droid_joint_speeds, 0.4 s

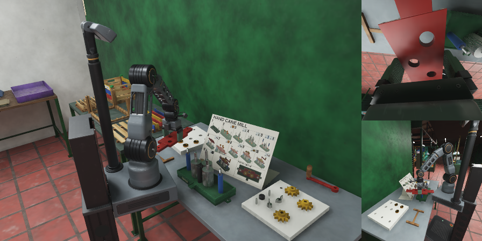R joints -50 12 126 0 42 16, 288 269 205, -1 0 -100, 54 -84 0, 90. Torso joints 577. Base. Camera -99 -1101 918, 28 87 -40, 94 -33 -7

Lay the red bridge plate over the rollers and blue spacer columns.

[0.26, -0.17, 0.13, 0.00, 0.03, 0.52, 0.28, 0.000, 0.000, 0.000, 0.000]
